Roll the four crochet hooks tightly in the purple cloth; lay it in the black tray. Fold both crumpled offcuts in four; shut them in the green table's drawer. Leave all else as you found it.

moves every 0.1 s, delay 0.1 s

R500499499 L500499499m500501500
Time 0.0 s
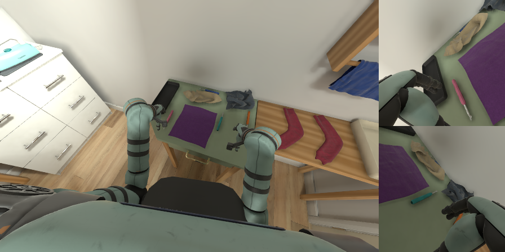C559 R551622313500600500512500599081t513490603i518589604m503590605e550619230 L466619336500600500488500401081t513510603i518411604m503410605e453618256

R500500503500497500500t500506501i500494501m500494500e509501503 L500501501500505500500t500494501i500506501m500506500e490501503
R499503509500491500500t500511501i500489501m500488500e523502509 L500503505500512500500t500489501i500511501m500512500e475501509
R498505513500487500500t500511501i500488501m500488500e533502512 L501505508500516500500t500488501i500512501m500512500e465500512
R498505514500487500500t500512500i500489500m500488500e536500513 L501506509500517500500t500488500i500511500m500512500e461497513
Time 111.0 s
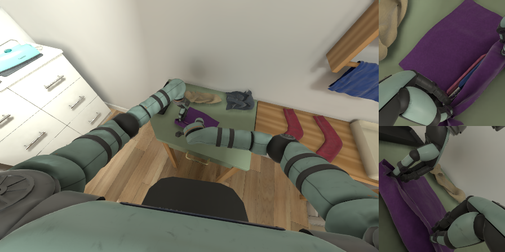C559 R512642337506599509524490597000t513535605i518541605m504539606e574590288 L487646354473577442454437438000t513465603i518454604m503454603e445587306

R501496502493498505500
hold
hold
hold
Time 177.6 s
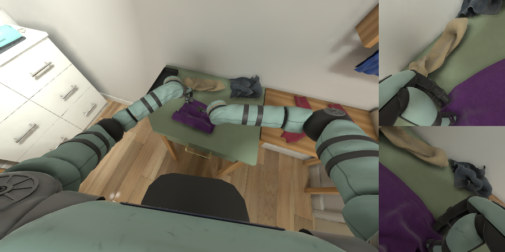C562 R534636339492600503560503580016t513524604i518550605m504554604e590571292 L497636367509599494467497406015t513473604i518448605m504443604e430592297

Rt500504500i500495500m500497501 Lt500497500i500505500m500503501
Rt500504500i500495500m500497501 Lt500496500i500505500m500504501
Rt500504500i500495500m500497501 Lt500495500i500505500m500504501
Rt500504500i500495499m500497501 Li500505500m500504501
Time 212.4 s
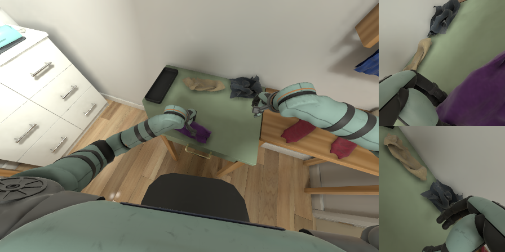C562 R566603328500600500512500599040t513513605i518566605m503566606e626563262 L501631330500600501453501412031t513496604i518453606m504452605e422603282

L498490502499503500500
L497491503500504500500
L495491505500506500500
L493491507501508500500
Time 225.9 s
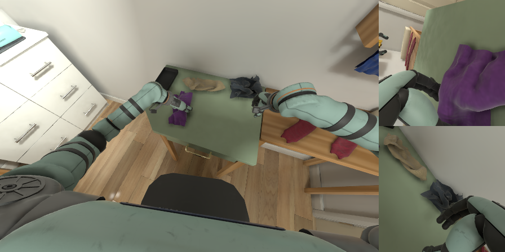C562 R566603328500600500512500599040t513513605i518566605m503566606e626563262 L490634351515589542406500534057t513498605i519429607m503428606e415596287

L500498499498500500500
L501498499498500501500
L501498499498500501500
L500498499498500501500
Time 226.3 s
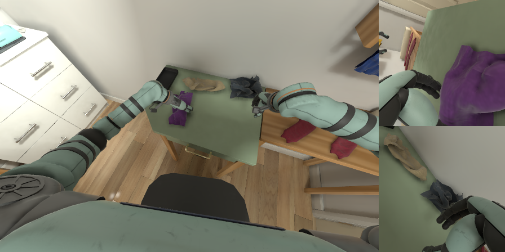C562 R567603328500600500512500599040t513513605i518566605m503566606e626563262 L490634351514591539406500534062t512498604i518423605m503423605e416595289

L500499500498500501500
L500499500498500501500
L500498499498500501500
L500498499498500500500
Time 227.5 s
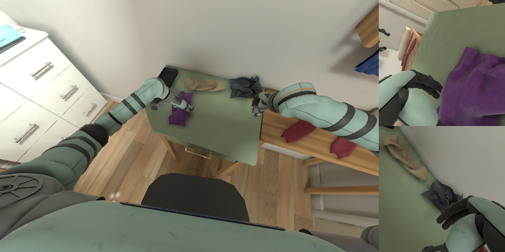C562 R566603328500600500512500599040t513513605i518566605m503566606e626563262 L490634351512594532406500534063t512498604i518423605m503423605e417593292

L497486500497500502500
L497483500496500501500
L497484499495500501500
L496484500495500502500
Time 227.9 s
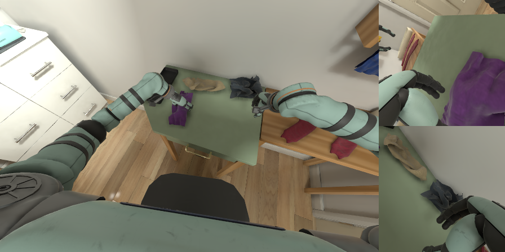C562 R566603328500600500512500599040t513513605i518566605m503566606e626563262 L489629351510596528406500534063t512498604i518423605m503423605e417590294

L496484500496500502500
L495482499496498501500
L492482499496497501500
L490481499496496501500
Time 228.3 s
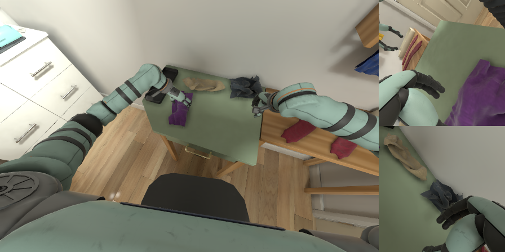C562 R566603328500600500512500599040t513513605i518566605m503566606e626563262 L487622351507597521405500532063t512498604i518423605m503423605e415585297

L490482499495496502500
L491482499495497502500
L492483499496497501500
L495489499
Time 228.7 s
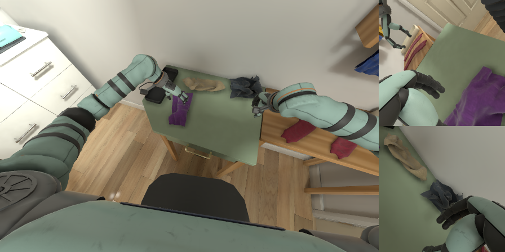C562 R567603328500600500512500599040t513513605i518566605m503566606e626563262 L483615350504599515404500527063t512498604i518423605m503423605e412580299

L498495499499499500500
hold
hold
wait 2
L500499498 B500502499
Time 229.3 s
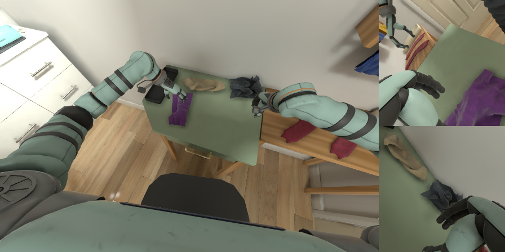C562 R566603328500600500512500599040t513513605i518566605m503566606e626563262 L482613350504599513403500525063t512498604i518423605m503423605e411578300

B501503498
L500498497 B501504498
L501499497500499500500 B501505497
L502499497 B502506497
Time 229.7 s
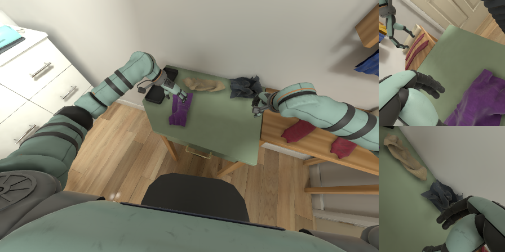C562 R566603328500600500512500599040t513513605i518566605m503566606e626563262 L483613350504599513403500525063t512498604i518423605m503423605e410578300

L502498496500499500500 B502506496
L503498496 B502507495
L504499495500499500500 B502509495
L504499494 B502510495
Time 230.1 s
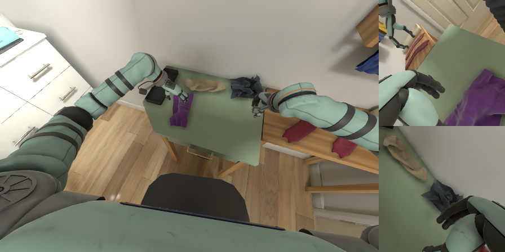C562 R566604328500600500512500599040t513513605i518566605m503566606e626563262 L484613349503599513403500524063t512498604i518423605m503423605e410579299

L503499494500498500500 B503511494
L503498494 B503511493
L504499494500499500500 B503512493
L505499494500499500500 B503513493
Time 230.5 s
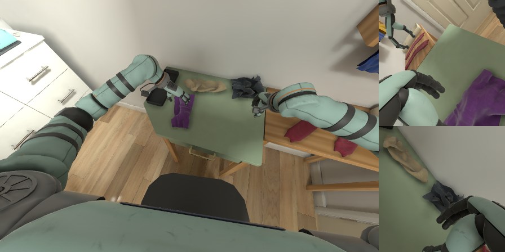C562 R567603328500600500512500599040t513513605i518566605m503566606e626563262 L486613347503599513402500522063t512498604i518423605m503423605e410579299

L505498493500498500500 B504514492
L505498493 B504514491
L505499493500498499500 B504514491
L506499493 B504515492
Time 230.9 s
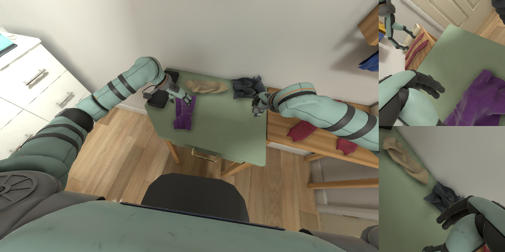C562 R566603328500600500512500599040t513513605i518566605m503566606e626563262 L488613344502599513402500520063t512498604i518423605m503423605e410580299

L507498492500498500500 B504516491
L506498493500498500500 B504516491
L506499493500498500500 B504516491
L506499492500498500500 B504516490
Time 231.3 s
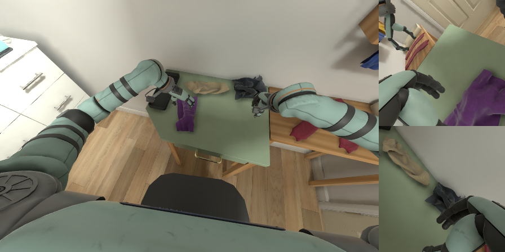C562 R566603328500600500512500599040t513513605i518566605m503566606e626563262 L491613341502599514401500517063t512498604i518423605m503423605e411581298

L507498492500498500500 B504516490
L507498493500498500500 B504516491
L507499493500498500500 B504516491
L507499493500498500500 B504516490
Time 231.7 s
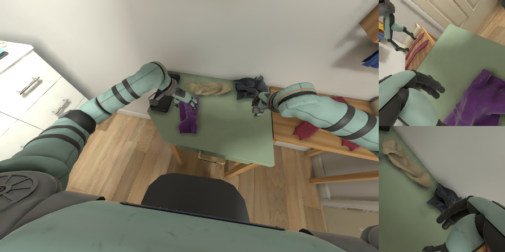C562 R566603328500600500512500599040t513513605i518566605m503566606e626563262 L494613338502599514401500514063t512498604i518423605m503423605e412581298

L507498493 B505516490
L507498493500498500500 B505516491
L506499493 B504516491
L506499493500498500500 B503516491
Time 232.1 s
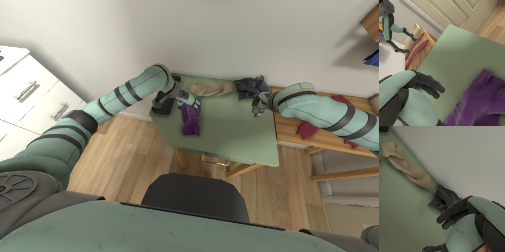C562 R567603328500600500512500599040t513513605i518566605m503566606e626563262 L498613336501599514401500511063t512498604i518423605m503423605e413582299

L506498493 B504515491
L506498493501498499500 B504514492
L507499495 B503513492
L506499495500499500500 B503513492
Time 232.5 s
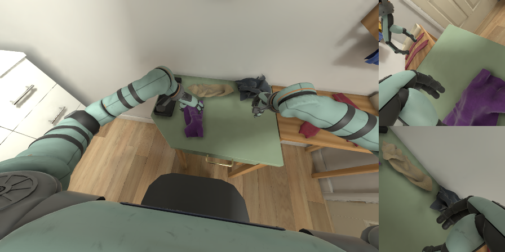C562 R567603328500600500512500599040t513513605i518566605m503566606e626563262 L501613333501599514400500508063t512498604i518423605m503423605e414583299

R500498499 L506498494500499500500e506504500 B503512493
L505498494500498500500 B503512494
L504498495 B503511494
L504498496500499500500 B503510494
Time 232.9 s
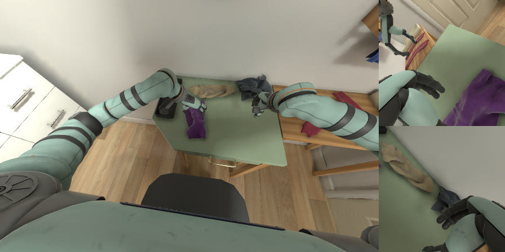C562 R566603328500600500512500599040t513513605i518566605m503566606e626563262 L503613331501599514400500506063t512498604i518423605m503423605e416584298

L504499496 B502509495
L504499496500499500500 B502508495
L503498496 B502507496
L503498497500499500500 B502506496
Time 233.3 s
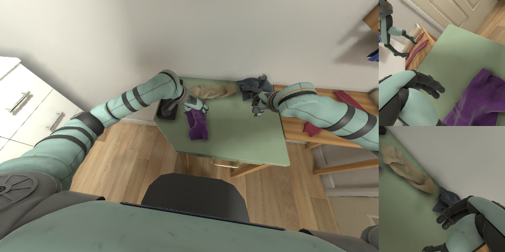C562 R567603328500600500512500599040t513513605i518566605m503566606e626563262 L505613330501599514400500504063t512498604i518423605m503423605e417585298

L502499498 B501505497
L501499498 B501504498
L501499498 B501503498
hold
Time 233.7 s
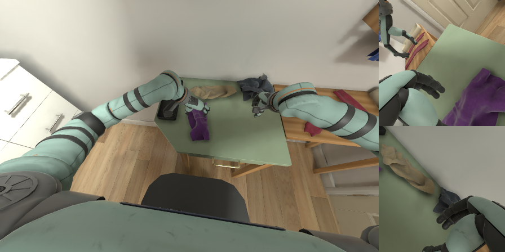C562 R567603328500600500512500599040t513513605i518566605m503566606e626563262 L506613329500599514400500503063t512498604i518423605m503423605e418585299

L500498499
hold
hold
hold
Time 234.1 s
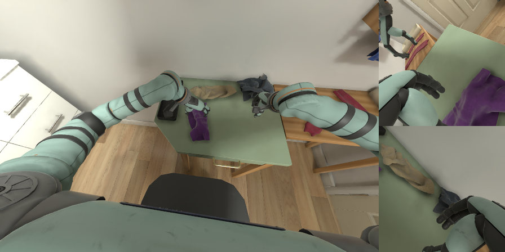C562 R566603328500600500512500599040t513513605i518566605m503566606e626563262 L506613329500599514400500503063t512498604i518423605m503423605e418585299

L499499499
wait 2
R492499497499494500500t500502500i500498500m500497500 L496498505500501498500t500495501i500502500m500502500
R484499495498488499500t500505500i500495500m500494500 L493498510501501496500t500490501i500507500m500508500
R481498494497485499500t500505500i500495500 L492499512501501495500t500486500i500512500m500512500
